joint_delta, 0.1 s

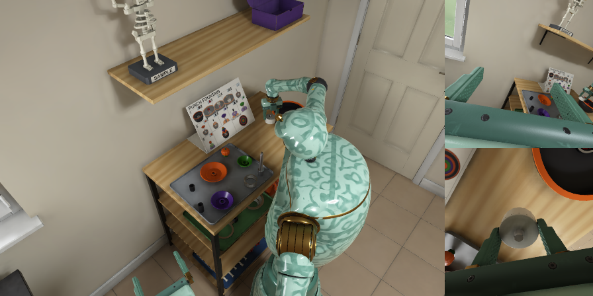R joints 66 97 -92 71 125 -75 -122, 244 -709 155, 1 0 -100, -92 -40 -1, 58. L joints -4 55 51 112 -82 83 -51, 383 421 498, 70 -71 -7, -69 -70 16, 110. Torso joints 456. Base. Camera 86 714 1289, 22 -68 -70, -96 -27 -4

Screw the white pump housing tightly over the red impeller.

R500499500498500499500490 L501501498500500499501500 B479467500
